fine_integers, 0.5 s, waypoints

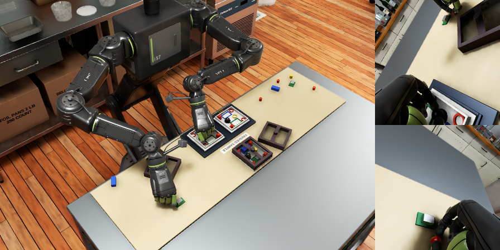R 562 -365 18, 0 0 -100, 94 -33 0, 2, tips 17 34 106, 19 57 108, 6 45 64, -10 43 58, -22 41 52. L 432 -94 34, 7 13 -99, -87 49 0, 5, tips 17 -32 106, 18 -60 108, 6 -44 64, -10 -42 57, -22 -41 52. Base. Camera 1146 -780 1122, -53 45 -72, 65 76 0
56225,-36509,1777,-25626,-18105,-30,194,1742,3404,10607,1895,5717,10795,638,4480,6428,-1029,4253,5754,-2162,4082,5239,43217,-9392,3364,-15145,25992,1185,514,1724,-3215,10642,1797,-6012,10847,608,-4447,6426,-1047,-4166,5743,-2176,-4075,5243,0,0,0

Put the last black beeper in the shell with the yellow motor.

56239,-36446,1792,-25630,-18111,-24,0,1697,3613,10501,1949,5289,10566,639,4481,6419,-1063,4202,5692,-2117,4078,5245,43135,-9365,3206,-15769,27046,134,0,1716,-3462,10496,1948,-5466,10588,606,-4470,6492,-1065,-4188,5716,-2140,-4072,5238,11,-4,-4
